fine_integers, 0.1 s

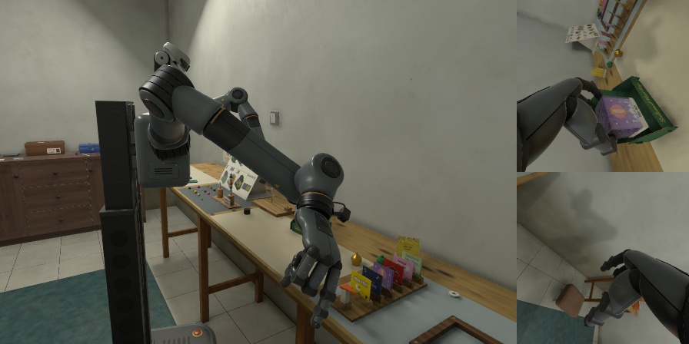R 282 -756 220, -51 -7 -86, 3 -100 7, 60, tips 17 -6 124, 28 98 125, 6 44 75, -13 40 67. L 589 -52 142, 51 21 -84, -46 88 -7, 41, tips 17 -6 120, 27 -84 118, 6 -45 63, -13 -42 57. Base. Camera 110 -1161 518, 24 95 -21, 97 -24 2
28150,-75628,22034,29603,133,-8134,5998,1671,-563,12375,2826,9814,12536,560,4358,7503,-1309,4010,6691,58862,-5162,14207,-6375,24822,1007,4126,1692,-649,12002,2710,-8352,11764,560,-4499,6328,-1348,-4216,5697,0,0,0

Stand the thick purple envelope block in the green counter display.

28114,-75625,22057,29600,131,-8130,6014,1691,-543,12355,2826,9818,12534,560,4358,7529,-1317,4010,6709,59274,-4970,12191,-6352,24814,980,2621,1879,-2398,11898,2582,-6830,11503,560,-4500,6319,-1327,-4139,5749,-3,1,2
